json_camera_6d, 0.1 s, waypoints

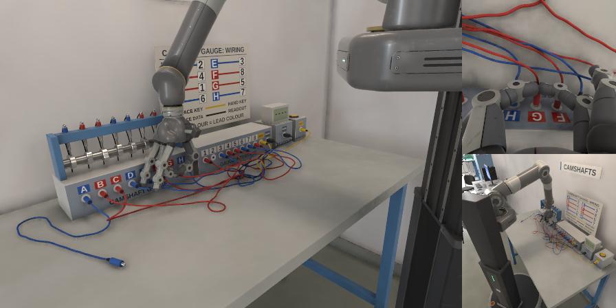R -158 62 925, 3 97 24, -69 19 -70, 0, tips 0 -12 159, 30 96 176, 0 8 161, -30 99 175. Base. Camera 1255, -4 -94 -33
{"arm": {"position": [-0.158, 0.062, 0.925], "rotation": [0.723, 0.148, -0.675, -0.690, 0.194, -0.697], "gripper": 0.000, "thumb": [0.000, -0.012, 0.159], "index": [0.030, 0.096, 0.176], "middle": [0.000, 0.008, 0.161], "ring": [-0.030, 0.099, 0.175]}, "base": [0.000, 0.000, 0.000]}

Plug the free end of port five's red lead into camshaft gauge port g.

{"arm": {"position": [-0.163, 0.059, 0.926], "rotation": [0.726, 0.203, -0.657, -0.687, 0.194, -0.700], "gripper": 0.000, "thumb": [0.000, -0.005, 0.154], "index": [0.030, 0.096, 0.176], "middle": [0.000, -0.005, 0.153], "ring": [-0.030, 0.099, 0.175]}, "base": [0.000, 0.000, 0.000]}
